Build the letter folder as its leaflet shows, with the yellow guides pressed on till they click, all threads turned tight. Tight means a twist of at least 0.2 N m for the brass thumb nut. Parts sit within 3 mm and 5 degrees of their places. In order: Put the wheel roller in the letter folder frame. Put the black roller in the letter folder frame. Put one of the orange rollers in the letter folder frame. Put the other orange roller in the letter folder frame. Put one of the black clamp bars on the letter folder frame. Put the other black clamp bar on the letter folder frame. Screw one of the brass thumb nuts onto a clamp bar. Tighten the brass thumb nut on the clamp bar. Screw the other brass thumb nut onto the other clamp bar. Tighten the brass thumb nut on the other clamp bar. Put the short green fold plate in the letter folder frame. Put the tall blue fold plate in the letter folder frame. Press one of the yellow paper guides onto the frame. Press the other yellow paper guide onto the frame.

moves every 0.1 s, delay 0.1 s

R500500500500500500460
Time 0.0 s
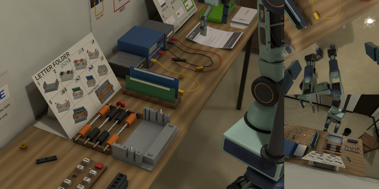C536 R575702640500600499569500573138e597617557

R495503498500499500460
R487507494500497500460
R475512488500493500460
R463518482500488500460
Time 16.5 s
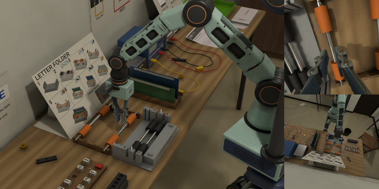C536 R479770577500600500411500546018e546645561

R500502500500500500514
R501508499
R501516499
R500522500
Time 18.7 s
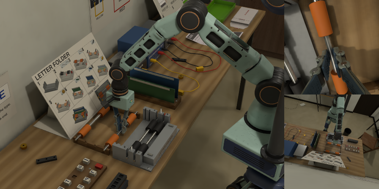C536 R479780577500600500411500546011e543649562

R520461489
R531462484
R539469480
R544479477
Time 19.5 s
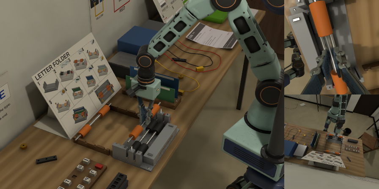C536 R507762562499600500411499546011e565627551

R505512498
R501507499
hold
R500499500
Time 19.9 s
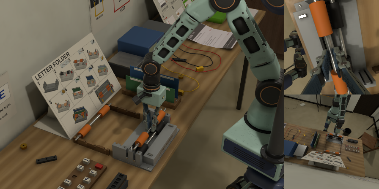C536 R509766561500600500411500546011e563628552

hold
R500500500
R500506500
R500513500499500501500
R500516500
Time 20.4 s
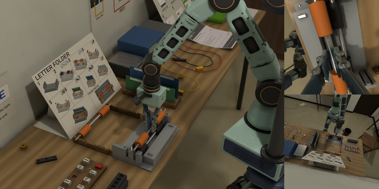C536 R509768561500600500411500546011e562629553

R501514500
R501507500
hold
R500500500
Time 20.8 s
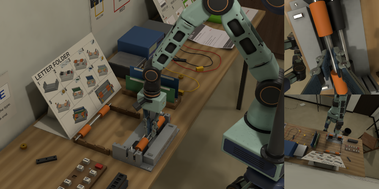C536 R509773561499600499411500546011e559631554

hold
hold
R500501500500500500510
R500501500500500500507
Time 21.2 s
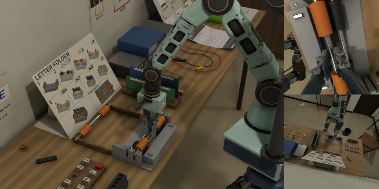C536 R509773561499600499411500546011e559631554

hold
hold
hold
hold
R500489500
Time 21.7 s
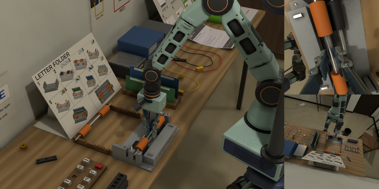C536 R509773561499600499411500546018e559631554

R501478500
R501472500
R500475500
R500485501
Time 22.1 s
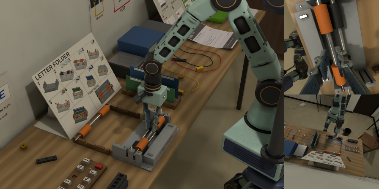C536 R509763561499600499411499546018e566626552

hold
R500500500
hold
B501500501
B508497509
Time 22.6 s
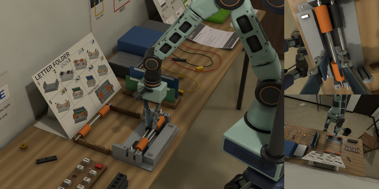C536 R509762561499600499411500546018e567626552

B521491523
R499501501 B535486537
B545482548
B550481554
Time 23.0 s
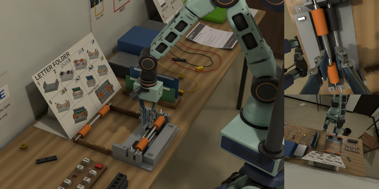C536 R502762563499600499408499539018e559626560

B550481555
B546483550
B536486540
B522491525
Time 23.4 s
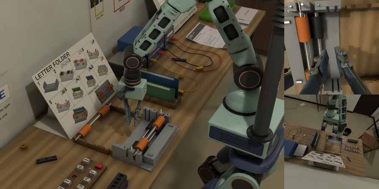C536 R488762565500600499403500524018e545626570

B508497509
hold
hold
hold
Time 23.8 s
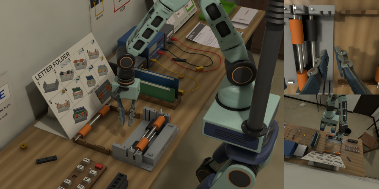C536 R486762564500600499402500521018e544626571

hold
R498500501500500500514
R491502507500501500500
R481505515500503500500
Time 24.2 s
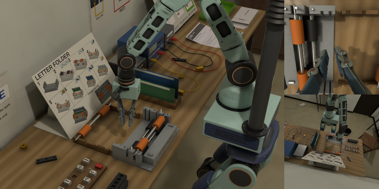C536 R485762565499600499402500521024e543627571

R468508525500507500500
R458510533500510500500
R453511537500512500500
R453511537501512500500
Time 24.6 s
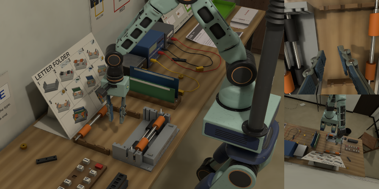C536 R470765577500600499405500532032e531635577

R458510533501510500500
R465508527501508501500
R476505519
R485503512500502501500
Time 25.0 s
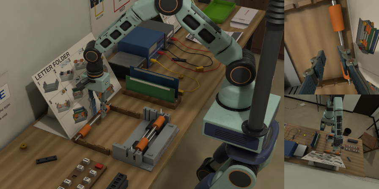C536 R453770590501600500411501545032e521646582

R493502506
hold
R500500499
hold
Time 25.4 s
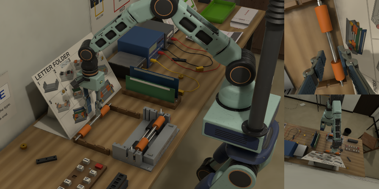C536 R450770592500600500411501546032e520648582

hold
hold
R500508500
R499516501501501500500
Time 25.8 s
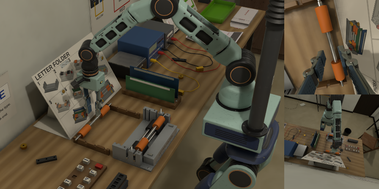C536 R450770592500600500411500546032e520648582

R499522501
R500522500
R500518500
R500512500
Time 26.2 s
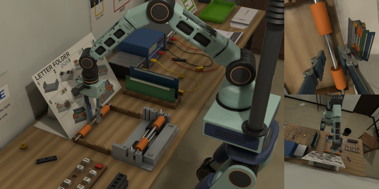C536 R450780592500600501411500547032e516653583

R500506500
R500502500
hold
hold
R500500500500500500468
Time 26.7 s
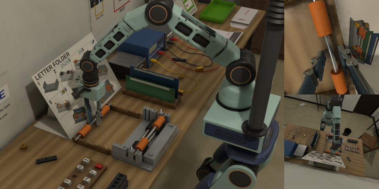C536 R450782592500600501412500547032e515654583

hold
hold
hold
hold
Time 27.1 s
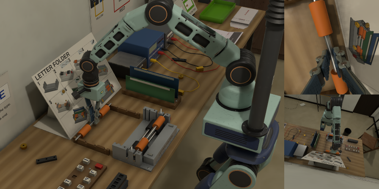C536 R450782592500600501411500547011e515654583

hold
hold
hold
R500487500
R503475498
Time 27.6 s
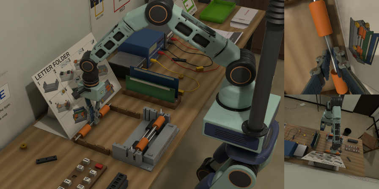C536 R450780592500600501412500547011e516653583

R518468490e520472491
R535469482e529463486
R547474475500500500500e535461485
R552481472e536465485
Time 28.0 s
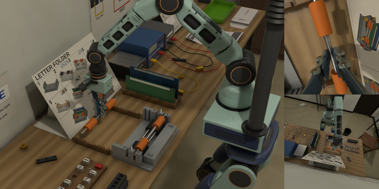C536 R463768585499600501412499547011e528638578

R554485472e536470486
R555486471499500499500e538472486
R554486472
R553488472
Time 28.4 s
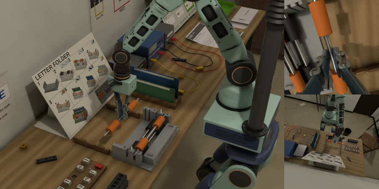C536 R487762573498600500412498547011e545625572

R546497475
R535508482
R519514490
R506514496
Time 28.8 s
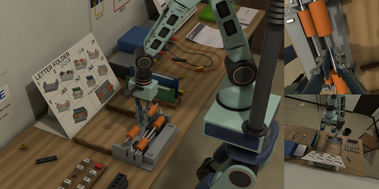C536 R502764565499600500412499547011e553621568

R501509500
hold
hold
hold
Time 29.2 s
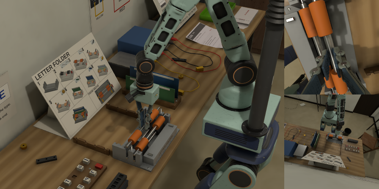C536 R502766565499600500412500547011e550622569

R499506500
R499513500
R499516500
R499513500
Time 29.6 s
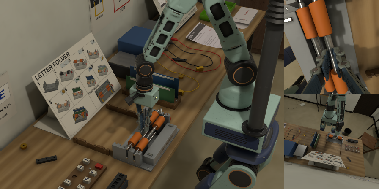C536 R502771565500600500412500547011e546625568

R500507500
hold
hold
hold
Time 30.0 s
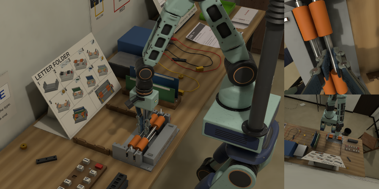C536 R502773565500600500412499547011e544626568

hold
R500501500500500500510
R500501500500500500507
hold
hold
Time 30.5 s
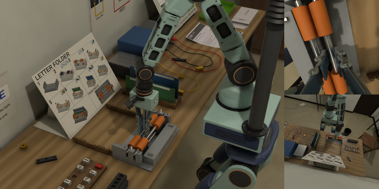C536 R502773565500600501412499547020e544626568

hold
hold
R500493500
R500486500
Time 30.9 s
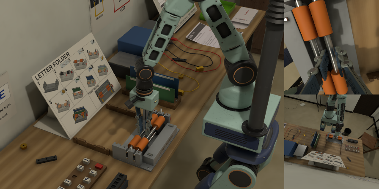C536 R502772565500600500412500547018e545625568

R500482500
R500483500
R500490500
hold
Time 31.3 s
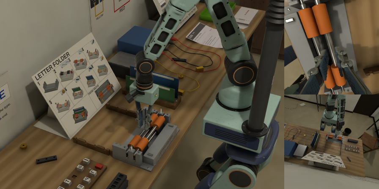C536 R502766565499600500412499547018e551622568

hold
R502494508500503500540
R505487518500507500540
R510483532500512500540
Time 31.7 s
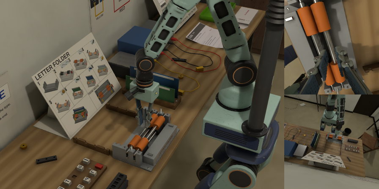C536 R503763568499600500414499551029e554621570

R514482545500516500540
R516484552500520500540
R516486556500524500540
R516489557500526500528
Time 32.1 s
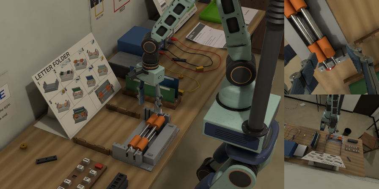C536 R509756590499600500433499574085e564618575

R517490557500527499500
R517490557501528499500
R516490557501530500500
R517491557501532500500
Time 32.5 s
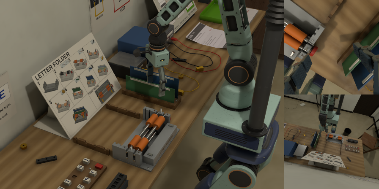C536 R517751615499600500471500596099e566617580

R517493557501532499500
R517496558500534499500
R517499559500537499500
R517504558501536500500e480512521
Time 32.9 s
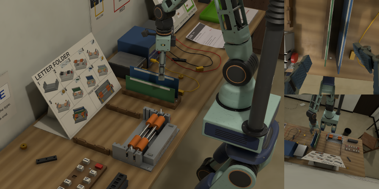C536 R524749641500600499523501597099e562620588

R516508557501535500500
R516513555501534500500
R517516556501534500500
R516518555501533500500
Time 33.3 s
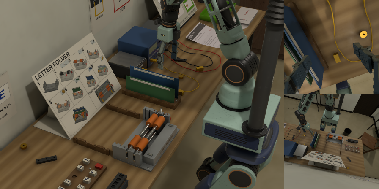C536 R531754665500600499569501572099e552628601

R516518556501532500500
R516518555501531500500
R517518555501530500500
R516518554501528500500
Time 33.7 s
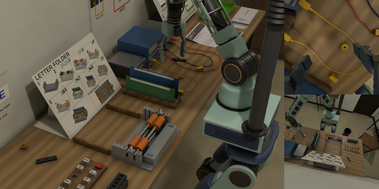C536 R539762690500600499595500531099e546642618

R516518554501526501500
R515518554501522501500
R515518552501518500500
R513516546501515500500
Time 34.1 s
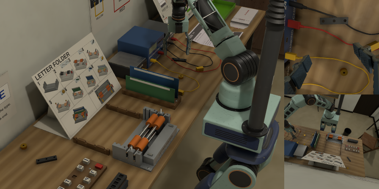C536 R546770713500600499600500497099e547660635

R510513536502511501500
R506509523502508501500
R503507512501507500500
R500503505
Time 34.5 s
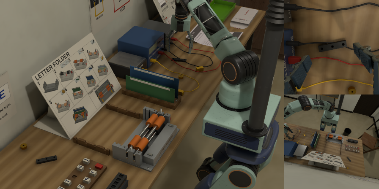C536 R549774724500600499599500483099e550670643

hold
R500500500
hold
hold
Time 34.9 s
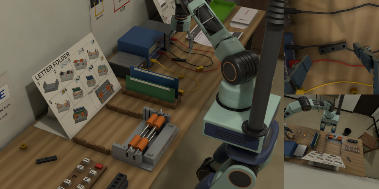C536 R549775725500600500598500481099e550671643

hold
R501507499
R501515498500501500500
R501522498e496510502
R501522498501501500500e495510502
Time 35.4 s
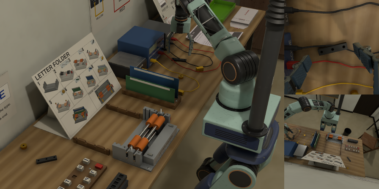C536 R549779724500600500598500480099e549674644

R501518499e498508502
R500512500e499507503
hold
hold
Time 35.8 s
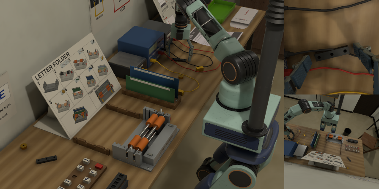C536 R550786724500600500598500480099e548677645

R500500500
hold
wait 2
R500500500500500500460
R500500500500500500460
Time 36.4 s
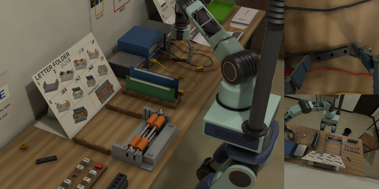C536 R549786724500600501598500480099e548677645

R500500500500500500460
R500500500500500500460
R500500500500500500460
R500500500500500500490
